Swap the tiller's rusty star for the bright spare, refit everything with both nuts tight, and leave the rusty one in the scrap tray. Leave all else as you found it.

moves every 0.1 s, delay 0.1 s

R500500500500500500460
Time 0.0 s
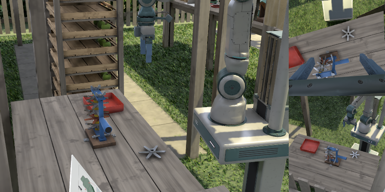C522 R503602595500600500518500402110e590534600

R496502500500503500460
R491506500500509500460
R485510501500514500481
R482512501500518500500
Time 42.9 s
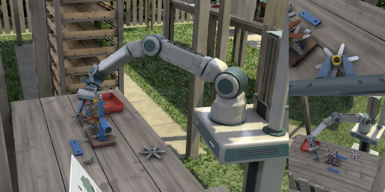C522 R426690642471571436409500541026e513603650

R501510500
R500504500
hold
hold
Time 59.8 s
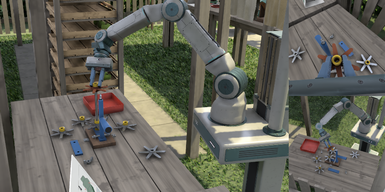C522 R449637614488571431401500517026e533561635

R499480522500505500500
R499498536500507500500
R498513545500508500500
R498525552500509500500
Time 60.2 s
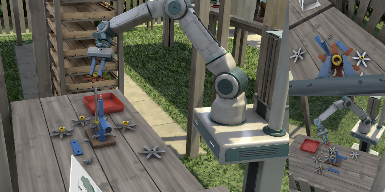C522 R448631625483571432403500524026e536559635

R498531552500509500500
R499534551500509501500e497521528
R498535550500510501500e497523529
R498536550500510500500
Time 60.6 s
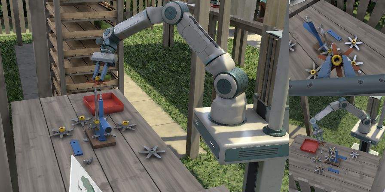C522 R447644645474571434407500536026e534566645

R498537549500510500500
R499538548500510500500
R499538548500510500500
R499538547500509500500
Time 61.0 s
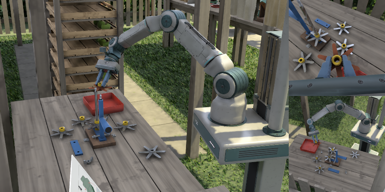C522 R447659665465571438413500549026e533577656

R498538546500509500500
R498537545500509500500
R499534542501509500500
R499526531501507500500
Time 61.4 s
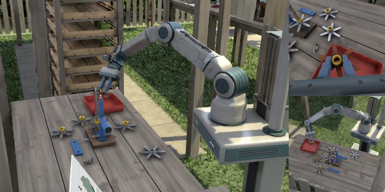C522 R446675684458571443420501559026e531592665

R500516519
R500506509500502501500
R500502503
hold
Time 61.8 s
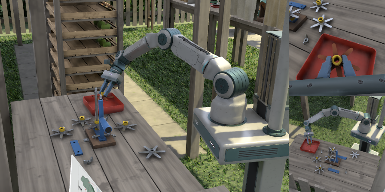C522 R446681691455571445423500563026e530600670

hold
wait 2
R500498500
hold
hold
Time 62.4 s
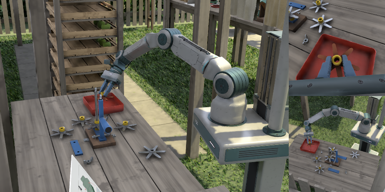C522 R446681691455571445423500564026e531600670

hold
R500505499
R499511499
R498520498
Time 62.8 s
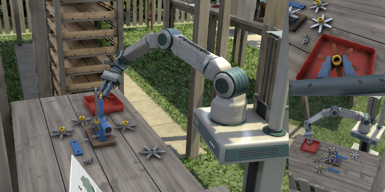C522 R446682691455571446423500564026e530600670

R498524498
R499523498
R499515500
R500509500
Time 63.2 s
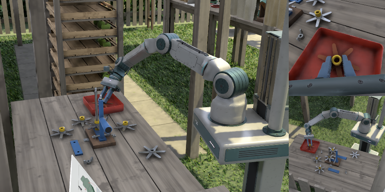C522 R445691691455571445423500564026e529606671

R500506500
R500504500
hold
hold
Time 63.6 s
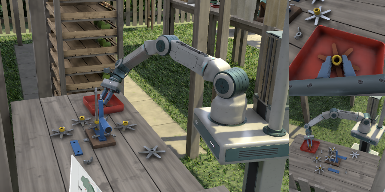C522 R445692691455570445423500564026e529608671

R500501500
R500500500501500500516
hold
hold
hold
